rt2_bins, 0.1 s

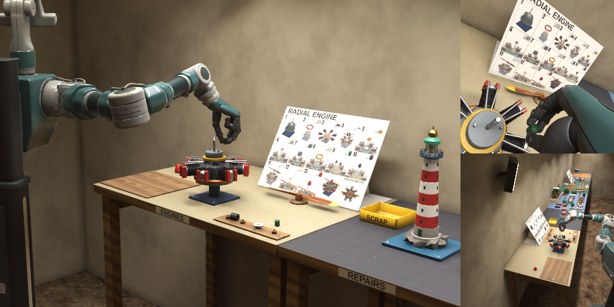R 224 -596 1008, -2 0 -100, 59 -81 -1, 5, tips 15 35 124, 24 56 126, 6 55 125, -10 43 56, -22 42 51. Base. Camera -1795 -1160 1433, 94 26 -22, 26 -96 0

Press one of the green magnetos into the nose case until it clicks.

0 133 134 124 128 128 136 255 128 128 128 128 128 128 128 128 128 128 128 128 128 128 128 128 128 128
